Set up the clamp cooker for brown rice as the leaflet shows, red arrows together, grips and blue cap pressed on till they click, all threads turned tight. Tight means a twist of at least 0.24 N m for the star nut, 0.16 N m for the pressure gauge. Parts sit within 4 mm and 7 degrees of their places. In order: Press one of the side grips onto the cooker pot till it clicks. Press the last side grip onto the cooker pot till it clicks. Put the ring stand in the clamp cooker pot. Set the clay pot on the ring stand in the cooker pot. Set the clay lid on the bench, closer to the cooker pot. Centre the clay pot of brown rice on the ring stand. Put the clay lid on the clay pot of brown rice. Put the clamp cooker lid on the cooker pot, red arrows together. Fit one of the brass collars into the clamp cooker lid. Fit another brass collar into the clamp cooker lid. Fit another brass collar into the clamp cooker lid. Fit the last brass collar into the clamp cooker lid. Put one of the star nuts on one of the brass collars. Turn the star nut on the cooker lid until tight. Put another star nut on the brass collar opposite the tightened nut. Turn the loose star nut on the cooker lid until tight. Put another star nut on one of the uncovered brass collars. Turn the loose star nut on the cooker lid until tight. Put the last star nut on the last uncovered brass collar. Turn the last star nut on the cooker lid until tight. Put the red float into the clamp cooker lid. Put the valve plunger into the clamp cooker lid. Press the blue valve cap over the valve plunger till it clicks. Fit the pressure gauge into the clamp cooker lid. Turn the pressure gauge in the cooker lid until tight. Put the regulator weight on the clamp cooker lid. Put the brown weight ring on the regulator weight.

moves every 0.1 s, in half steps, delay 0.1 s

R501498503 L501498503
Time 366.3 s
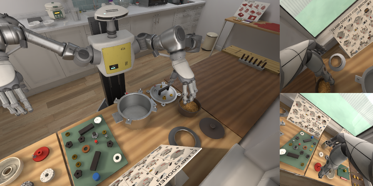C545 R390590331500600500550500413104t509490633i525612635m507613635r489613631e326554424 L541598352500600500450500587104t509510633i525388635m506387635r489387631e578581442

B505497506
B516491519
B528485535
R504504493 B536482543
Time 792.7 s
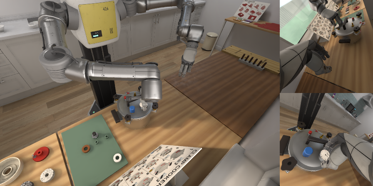C545 R505629359500600499512501599041t514520634i526578636m507577635r489543571e421561347 L564613411500600500530500595032t515473635i526426636m507425636r489457571e573536519

R495498497500616500500t502521496i499492498m500494498r500500497
R496498500501612498500t502521495i499490497m500491496r500500497e404480472
R497498501501600498500t502521495i499487497m500488496r500500497
R497498501499592497500t501521495r500500497
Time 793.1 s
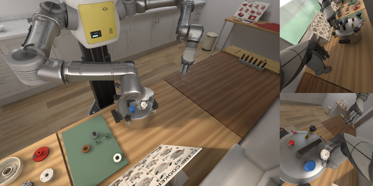C545 R504629359498600499578502563038t514524634i527578635m507578635r489544568e402557341 L564613411500600500530500595032t515473635i526426636m507425636r489457571e573536519

R496498503499588497500t501520495r500500497e449506493
R496498503500588496500t501521495m499489497r500500497
R496498503500592496500t502521495r500501497
R496498503499602497500t502521495r500501497
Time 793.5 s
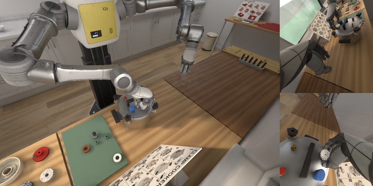C545 R504629359499600500600501504038t514523634i527578635m507577635r489544564e393562341 L564614411500600500530500595032t515473635i526426636m507425636r489457571e573536519

R498498504499612497500t502521495
R499498502499618497500t502521495r500501498
R499498502498618499500t502521495
R499498502497618501500t502521495r500501499e593554538
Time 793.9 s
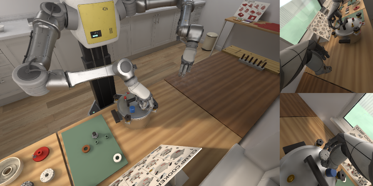C545 R504629359500600501571501430038t514523634i527578635m507577635r489545561e400579347 L564613411500600500530500595032t515473635i526426636m507425636r489457571e573536519

R499496502497608501500t501515497i498491498m500493498
R499496502497574501500t500505500i499498500m500498500
R499496502497536501500t500500499i500501500m500501500r500499501
Rt500500499
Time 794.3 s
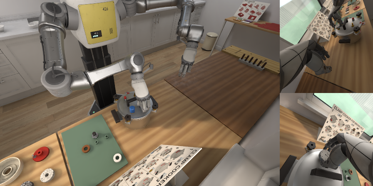C545 R504629359500600501525501403040t514522634i526578636m507578635r489545561e413586353 L564614411500600500530500595032t515473635i526426636m507425636r489457571e573536519

R497498501i501501500m500501500
Rt500500501i500501500m500501500
Rt500498501i500504500m500504500
Rt499496501i499505500m500505500r500499503
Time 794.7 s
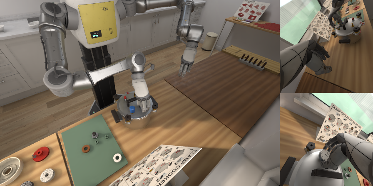C545 R504629359500600500524500403044t514520634i527580636m507580635r489545562e414586353 L564613411500600500530500595032t515473635i526426636m507425636r489457571e573536519

R497498501500502500500t499496500r500499506
Rt500498500r500499506
R496498500500490500500r500500506
R496498500500448500500e457474475
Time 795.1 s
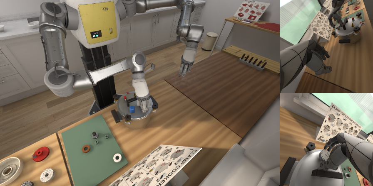C545 R504629359500600500524500403051t513517634i526584636m507584635r489543568e414586353 L564614411500600500530500595032t515473635i526426636m507425636r489457571e573536519

R498498499500408500500r500500503
R496498498501388498500e412446458
R494498499501382498500
R496496500501382498500
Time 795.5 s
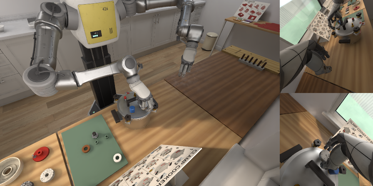C545 R504629359499600499584501445051t513517634i526584636m507584635r489543571e398576345 L564613411500600500530500595032t515473635i526426636m507425636r489457571e573536519

R496496503504386497500
R497496501504396497500e493404478
R498496499504408497500
R497494496504418497500
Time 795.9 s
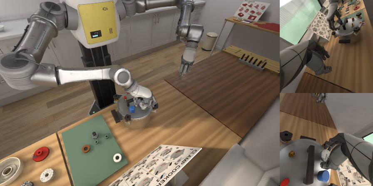C545 R504630359499600499599501517051t513517634i526584636m507584635r489543571e395558341 L564613411500600500530500595032t515473635i526426636m507425636r489457571e573536519

R497494496503420499500
R498494499501420498500e544510507
R499494502502414501500e551556516
R496498503502400501500
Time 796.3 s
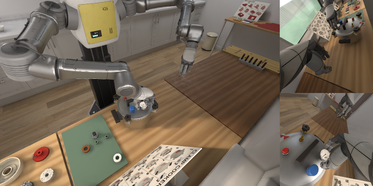C545 R504629358500600499578501562051t513517634i526584636m507584635r489543571e400553341 L564614411500600500530500595032t515473635i526426636m507425636r489457571e573536519

R498496504502386501500t501504500i500497500m500497500
R499496506502382501500t501506500i500495500m500495500
R499496506503404504500i500495500m500495500e611504543
R497498505501446503500t501505500i500495500m500495500
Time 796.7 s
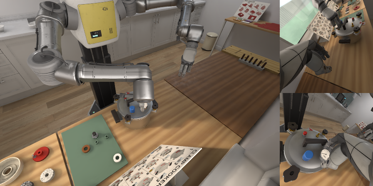C545 R504629359501600500505500600042t514522634i526580636m507580635r489543571e422562348 L564614411500600500530500595032t515473635i526426636m507425636r489457571e573536519

R496498503501504503500t500501500i500499500m500499500
R496498500499562502500t501509498i499496499m500497499r500500499
R494498499499600502500t501518496i499493499m500494498r500500497e410490466
R494498499500616500500t502523495i499490498m500491497
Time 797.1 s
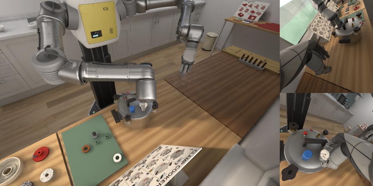C545 R505629359499600499536501593039t514523634i526579635m507578635r489543570e414561345 L564613411500600500530500595032t515473635i526426636m507425636r489457571e573536519

R496498500501612498500t501521495m500491497r500500497
R495498502499602497500t501521495i498487498m500489497r500500497
R496498503499592497500t501521495r500500497
R496498503502586496500t501521495r500500497e454520496
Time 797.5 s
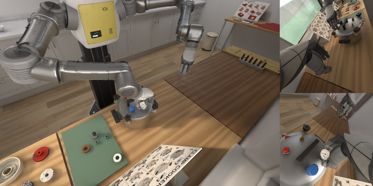C545 R504629358498600499586502551038t514524634i526579636m507578635r489544567e401556341 L564613412500600500530500595032t515473635i526426636m507425636r489457571e573536519

R495498504502586496500t501521495r500501497
R495498504499588497500t501520495i499489497r500501497
R498498504498600499500t501519495i499490497m500491497r500501497
R498498504498610499500t501518496
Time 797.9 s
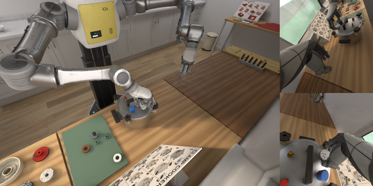C545 R504629359498600501598502482038t514524634i526578635m507577635r489545562e393568342 L564614411500600500530500595032t515473635i526426636m507425636r489457571e573536519

R498496504499616497500t501518496i498490498r500501498
R499496502496618498500t501520495i498489498m499490497
R501496503497618501500t501521495r500502499e596554542
R501496503497612501500t501517496i499492498m500492498r500501500
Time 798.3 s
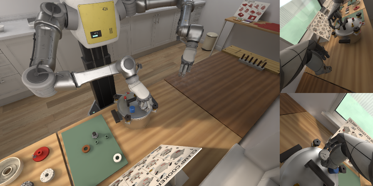C545 R504629359500600501553501415038t514523634i526578635m506577635r489546560e406583349 L564613411500600500530500595032t515473635i526426636m507425636r489457571e573536519

R499496502497578501500t500506499i500497499m501498499r500500501
R499496502497538501500t500501500i500501500m501501500
R499496502497514501500t500499500i500501500m500501500r500499500
Ri500502500m500501500
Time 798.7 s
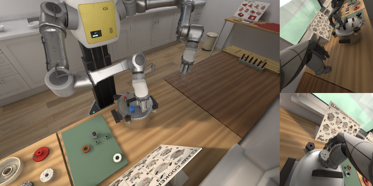C545 R504629359500600501519501402041t514522634i526579635m507579635r489546561e415588354 L564614411500600500530500595032t515473635i526426636m507425636r489457571e573536519

Rm500501500
Rt500498500i500503500m500503500
Rt499495500i500505500m500506500r500499503
Ri499503500r500499506
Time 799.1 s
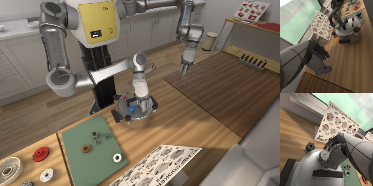C545 R504629359500600500518500402046t513520634i526582635m507582635r489545561e415588354 L564614411500600500530500595032t515473635i526426636m507425636r489457571e573536519

Rt500497500m500502500r500498507
R496498500500492500500r500499506
R496498498500454500500t500501500r500499505e462474473
R498498499500412500500r500500503
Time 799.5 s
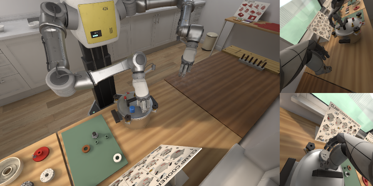C545 R505629359500600500530500405051t513517634i525584635m507584635r489543569e413586352 L564614411500600500530500595032t515473635i526426636m507425636r489457571e573536519

R496498500501388498500
R493498501501382498500e410444461
R494496499501382498500
R497494501503384499500
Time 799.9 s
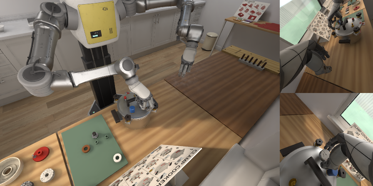C545 R504629359498600499590501457050t513518634i525584635m507584635r489543571e396574344 L564613411500600500530500595032t515473635i526426636m507425636r489457571e573536519

R497498501504392497500
R498496499504404497500e510394481
R497494496504412497500
R500492496503418499500
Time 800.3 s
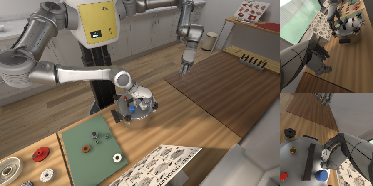C545 R504630359499600499596501527050t513518634i525584635m507584635r489543571e396555340 L564614411500600500530500595032t515473635i526426636m507425636r489457571e573536519

R500494500503420499500e542498506
R498494504503412499500e547554514
R495496504502396501500
R498498504504386502500t501504500i500497500m500496500
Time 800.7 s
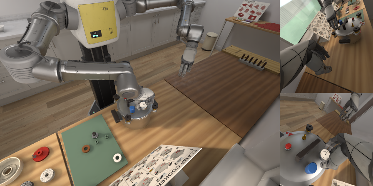C545 R504629358500600498561501579050t513518634i525584635m507584635r489543571e406559343 L564613411500600500530500595032t515473635i526426636m507425636r489457571e573536519

R500496504504382502500t501505500i500495500m500495500
R499496506504408502500t501505500m500495500
R497496505501452503500t501505500i500501500m500500499
R496498503499510502500t500503499i500499500m500498499
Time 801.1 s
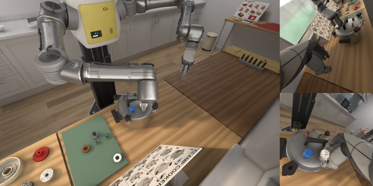C545 R505629359501600500505500600042t514521634i525580635m507580635r489543571e421562348 L564614411500600500530500595032t515473635i526426636m507425636r489457571e573536519

R495500502499568502500t501512498i500495500m500495499r500500498e441498478
R493500501500604500500t502519495i499490498m500491498r500500497
R493498501500616500500t502522495i499490498m500491498r500500497e400476467
R495498502501610498500t502522495i499489498m500490498r500500497
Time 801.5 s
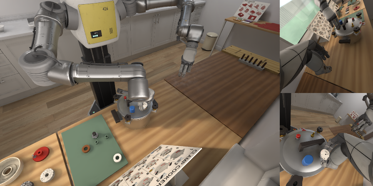C545 R505630358499600499561502579038t514524634i526579635m507578635r489543568e407560343 L564613411500600500530500595032t515473635i526426636m507425636r489457571e573536519

R495498502501600498500t501521495m499489497r500500497
R495498504501592498500t501521495m499490497r500500497e447504492
R495498504499588497500t501521495r500500497
R497498505500588496500t501521495r500501497
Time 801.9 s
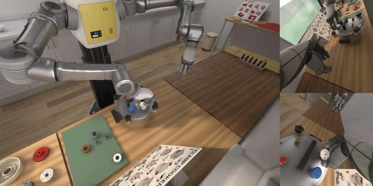C545 R504630358498600500597502524038t514524634i526579635m506577635r489543565e395559341 L564613411500600500530500595032t515473635i526426636m507425636r489457571e573536519

R497498505500592496500t501521495r500501497
R497498505499604497500t501521495
R500498504498614499500t501521495r500501498
R500498504498618499500t501521495
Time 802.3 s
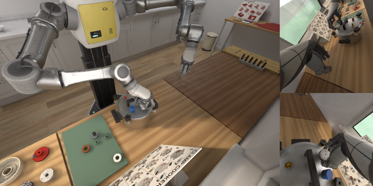C545 R504630359499600501589501454038t514524634i526579635m506577635r489545562e395575344 L564613411500600500530500595032t515473635i526426636m507425636r489457571e573536519

R500496504498618499500t501522495r500502499
R501496503498618499500t501522495e600554546
R501496503497606501500t501514497i499493498m500494498
R501496503497570501500t500504500i500499500m500499500r500499500
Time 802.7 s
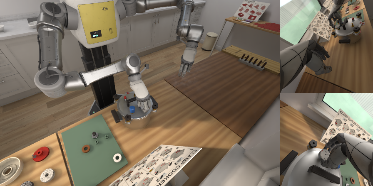C545 R504630359501600501527501404038t514523634i526578635m506577635r489546561e412587353 L564613411500600500530500595032t515473635i526426636m507425636r489457571e573536519

R501496503497532501500t500501500i500501500m500501500
R500496500499512502500t500500499i500501500m500501500
R498498499499504502500t500500499i500501500m500501500
Ri500501500m500501500
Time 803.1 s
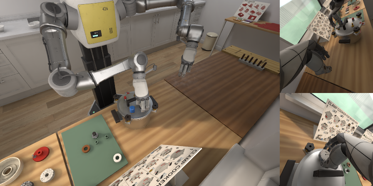C545 R504629359500600501513501401042t514521634i526580635m506579635r489545561e417589356 L564613411500600500530500595032t515473635i526426636m507425636r489457571e573536519

Rt500498500i500504500m500504500
Rt499496500i500504500m500505500r500499504
Rt499495500r500499506
Rt500498500r500499508
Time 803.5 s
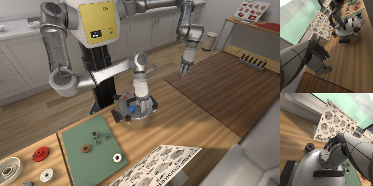C545 R504629359500600500513500401049t513518634i526583635m506583635r489545563e417589356 L564614411500600500530500595032t515473635i526426636m507425636r489457571e573536519

R496496500m501500500r500499506
Rm501500500r500499504
Rr500500502
hold
R497498501500498500500r500500501
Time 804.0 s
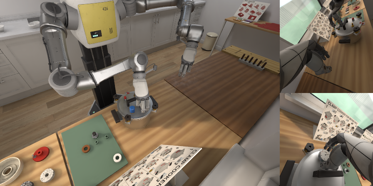C545 R504629359500600500513500401051t513517634i526584635m507584635r489544570e417589355 L564613411500600500530500595032t515473635i526426636m507425636r489457571e573536519

R498498499500468500500e475480480
R498498499500426500500
R496498500501400498500e415454455
R493498501501392498500
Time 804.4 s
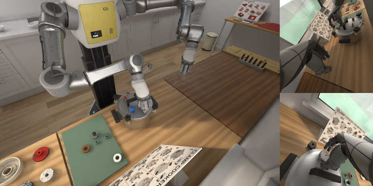C545 R504629359499600500553500415051t513517634i526584635m507584635r490543571e407583349 L564613411500600500530500595032t515473635i526426636m507425636r489457571e573536519

R495498502501390498500
R497498501503390499500e433440469
R497498501504388497500
R497496501504390497500
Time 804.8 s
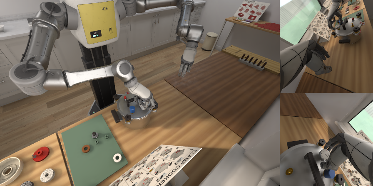C545 R504629359498600499595501468051t513517634i526584635m507584635r490543571e396574344 L564614411500600500530500595032t515473635i526426636m507425636r489457571e573536519

R498496499504398497500e515388481
R497494496504410497500
R498494495501418498500
R498496499503416499500e550508508
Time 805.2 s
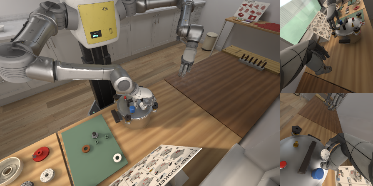C545 R504630358499600498590501544051t513517634i526584635m507584635r490543571e398552340 L564613411500600500530500595032t515473635i526426636m507425636r489457571e573536519

R498494504503412499500
R497496505504404500500
R498498504502396501500i500499500
R500498504502392501500t501504500i500496500m500496500
